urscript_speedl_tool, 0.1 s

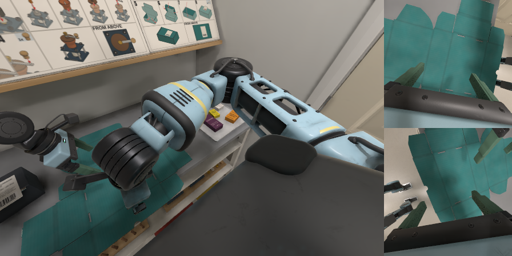R -167 371 154, -33 93 17, -50 -32 80, 110. L -337 393 256, 30 93 23, 62 0 -79, 110. Base. Head -38 44. Camera 516, 0 70 72, 100 0 0

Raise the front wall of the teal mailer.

speedl(in_tool([0.023, -0.023, 0.002, -0.19, -0.05, -0.33]), a=5) # right
rq_move(0) # right
speedl(in_tool([0.000, 0.000, 0.000, 0.00, 0.00, 0.00]), a=5) # left
rq_move(0) # left
set_base([0.000, 0.000, 0.00])
set_head([0.00, 0.00])
